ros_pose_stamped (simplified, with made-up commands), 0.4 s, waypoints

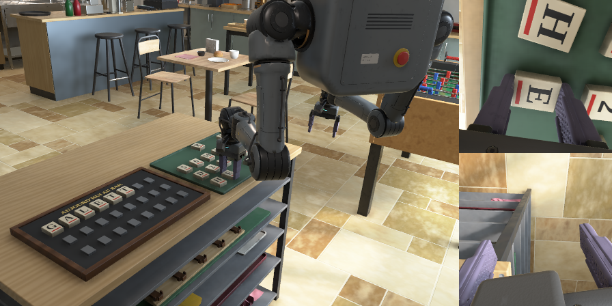R 509 -265 58, 7 0 -100, -67 -74 -5, 94. L 308 231 20, 0 -1 -100, 82 58 0, 46. Base. Camera -928 718 688, 85 -33 -41, -34 -94 5
right_pose: {position: {x: 0.5085, y: -0.2649, z: 0.0584}, orientation: {x: -0.932, y: 0.360, z: -0.034, w: 0.012}}
right_gripper: {position: 0.0940}
left_pose: {position: {x: 0.3082, y: 0.2313, z: 0.0202}, orientation: {x: 0.459, y: 0.889, z: -0.002, w: 0.001}}
left_gripper: {position: 0.0456}
base: {forward: 0.0000, left: 0.0000, turn_left: 0.000}

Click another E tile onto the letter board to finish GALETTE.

right_pose: {position: {x: 0.5086, y: -0.2649, z: 0.0584}, orientation: {x: -0.932, y: 0.360, z: -0.034, w: 0.012}}
left_pose: {position: {x: 0.3085, y: 0.2334, z: 0.0373}, orientation: {x: 0.459, y: 0.888, z: -0.002, w: 0.001}}
left_gripper: {position: 0.0424}
